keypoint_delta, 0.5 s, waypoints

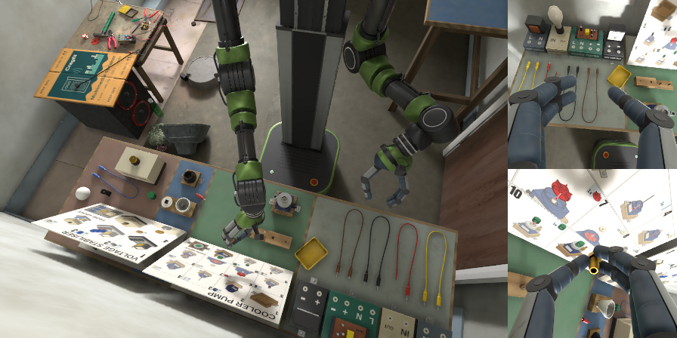R -184 936 152, -60 62 -51, -64 -75 -17, 6, tips 0 -12 145, 12 10 147, -12 12 147. L 258 796 240, -21 71 -68, -95 0 30, 39, tips 0 29 146, 12 -28 147, -12 -28 146. Base. Camera 1912, -11 91 40, 99 12 0

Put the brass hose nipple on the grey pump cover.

R523510526544491458573499442t500507497i500495497m500494498 L500500500495500501504500499t500500500i500500500m500499500 B500500500
